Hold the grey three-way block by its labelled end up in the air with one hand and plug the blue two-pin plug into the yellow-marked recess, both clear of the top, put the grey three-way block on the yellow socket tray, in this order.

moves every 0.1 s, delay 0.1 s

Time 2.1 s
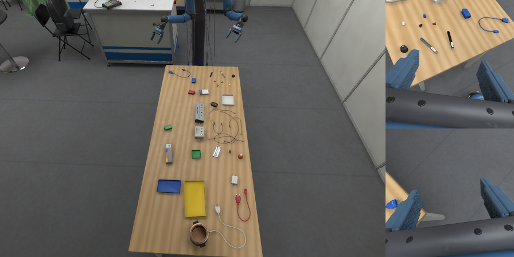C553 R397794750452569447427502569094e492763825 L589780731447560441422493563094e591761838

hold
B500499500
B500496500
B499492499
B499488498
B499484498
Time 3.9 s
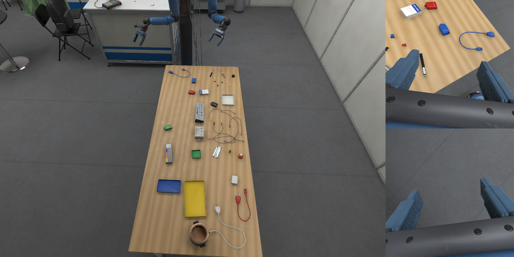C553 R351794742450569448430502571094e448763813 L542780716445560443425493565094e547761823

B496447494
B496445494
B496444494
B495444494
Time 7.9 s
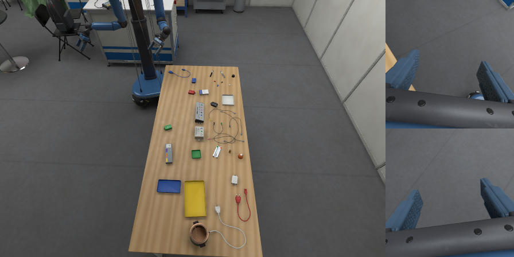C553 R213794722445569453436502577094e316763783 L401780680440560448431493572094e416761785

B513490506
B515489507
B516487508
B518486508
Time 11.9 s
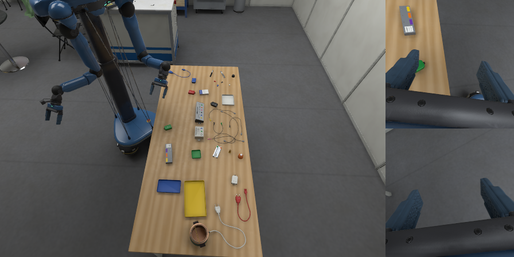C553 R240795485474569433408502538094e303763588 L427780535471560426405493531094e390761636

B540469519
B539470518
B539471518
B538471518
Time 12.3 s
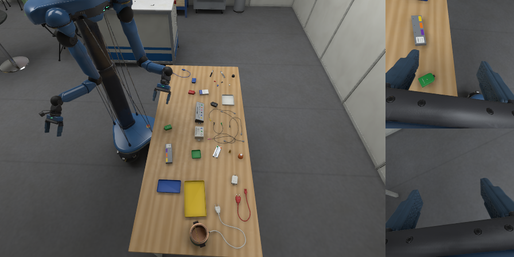C553 R251794458478569432405502533094e308763565 L434780520476560424404493525094e392761618

B536472518
B535473517
B535473516
B534474516
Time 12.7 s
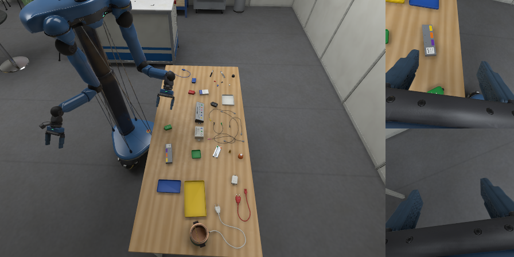C553 R264794431482569430404502527094e315763539 L443780504480560423402493520094e395761597

B532475515
B531477514
B530478514
B529478514
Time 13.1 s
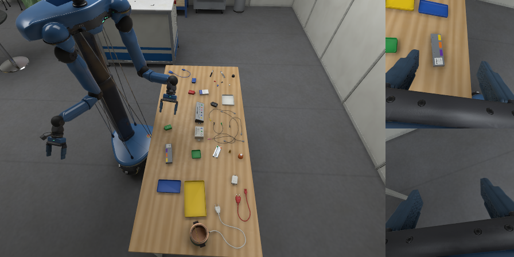C553 R275795411485570430403502522094e321763521 L451780492484560422401493515094e398761583

B526479513
B525480512
B524482511
B523483511
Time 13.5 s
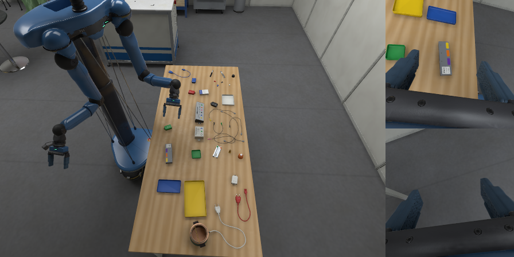C553 R285794395488569429402502519094e326763507 L457780482487560421401493511094e401761572

B521484510
B519485509
B517486508
B515488508
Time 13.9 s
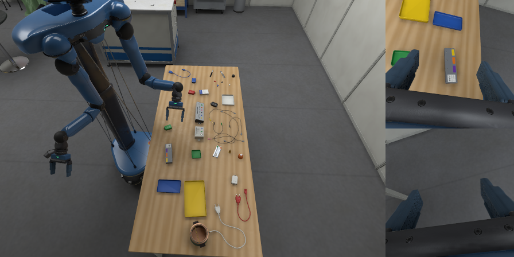C553 R294794383490569429401502516094e330763497 L463780475489560421401493508094e404761564

B514489507
B513490506
B511492505
B508494504
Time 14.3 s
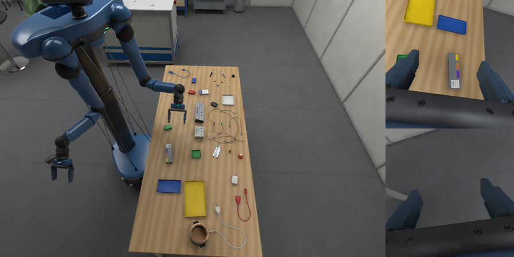C553 R298794375491569429401502514094e333763491 L466780471491560421400493506094e405761559

B507494503
B505495502
B503497502
hold
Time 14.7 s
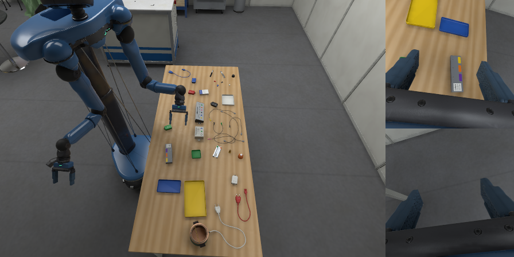C553 R302794371492569429401502513094e335763487 L468780468492560421400493505094e406761556

hold
hold
hold
hold
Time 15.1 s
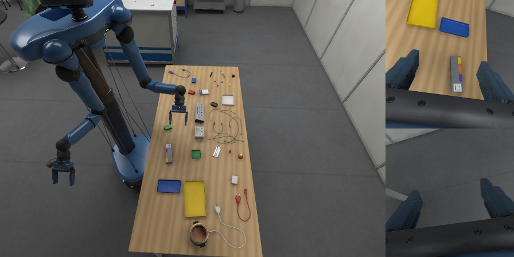C553 R302794371492569428401502513094e335763487 L468780468492560421400493505094e406761556

hold
L495512498503499500496
L489525497507498499489
L483537496510497498500
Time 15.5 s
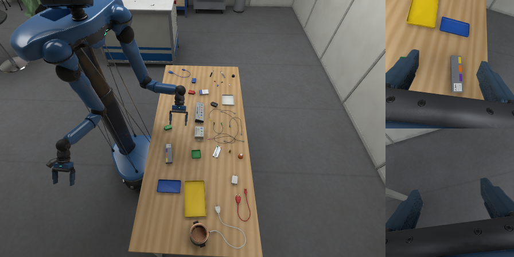C553 R302794371492569428401502513094e335763487 L467784468492563423400493504094e404761556

L480545496512496498489
L478549496513496498500
L479549495513496498496
L479548495513496498500
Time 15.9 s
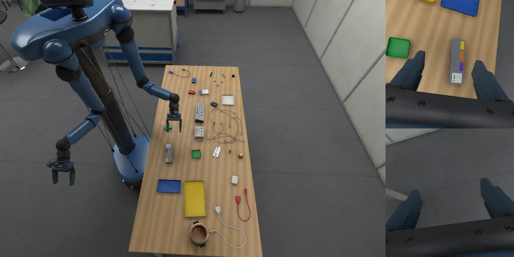C553 R302794371492569428401502513094e335763487 L458804466499576435400496498072e399762557

L480547496513496498500
L483543497510497499500
L486538497506498499500
L489534498
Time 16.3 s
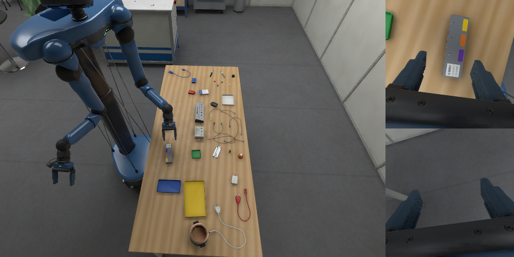C553 R302794371492569428401502513094e335763487 L450824464504586449400500492072e398762555

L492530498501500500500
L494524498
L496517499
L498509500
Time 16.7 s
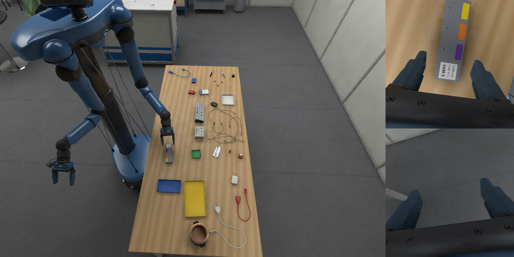C553 R302794371492569428401502513094e335763487 L446836463504587450400500492072e398762553

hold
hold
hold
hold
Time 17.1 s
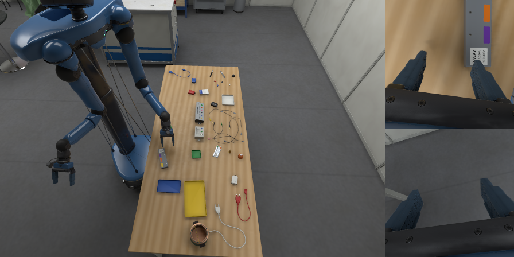C553 R302794371492569428401502513094e335763487 L446838463504587450400500492072e398762553

L496500496500498500500
L491501492500496500500
L485502488500495500500
L482503485500493500500
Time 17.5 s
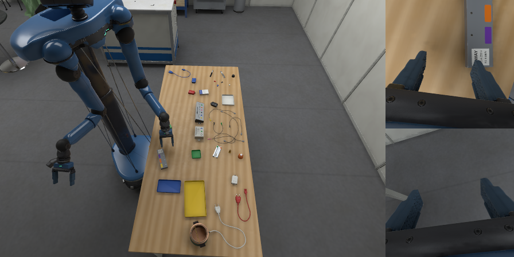C553 R302794371492569428401502513094e335763487 L444838462505587450401500489072e398762553

L481503483500492500500
L481502483499492500500
L484502487499494500500
L489501492500496500500
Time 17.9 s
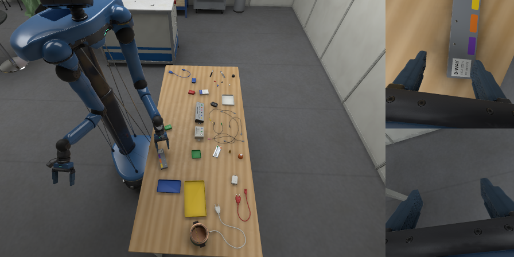C553 R302794371492569428401502513094e335763487 L435840454512586451403500477072e396761550

L495500496
hold
L500500500
hold
hold
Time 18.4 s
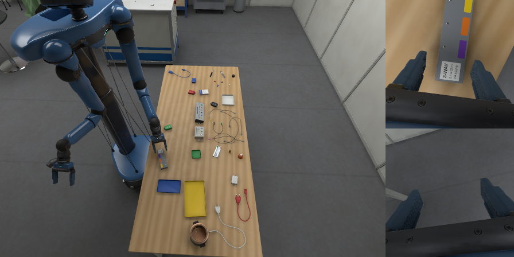C553 R302794371492569428401502513094e335763487 L433840452513587452403500474072e396761550

L501500501
L502500502 B500497500
L503500504 B500495500
L503500505 B499494500
L504500506 B499492500
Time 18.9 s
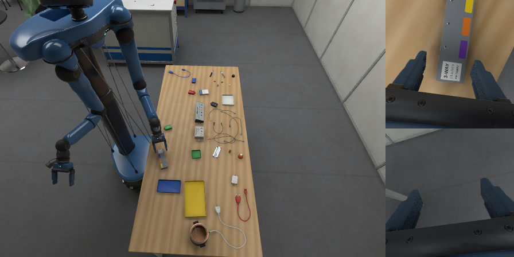C553 R301794369492569428401502513094e334763485 L433840453513586451403500474072e395762549

L505499508500499500500 B499490500
L506499509 B499489500
L507500510 B499488500
L508500511 B499487500
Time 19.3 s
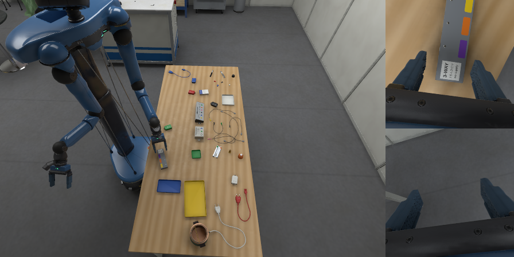C553 R298794365492569428401502513094e331763481 L433840453513586451404500473072e391762548

L509500511 B499486500
L509500512 B499485500
L509500513 B498484500
L509500513 B498484499
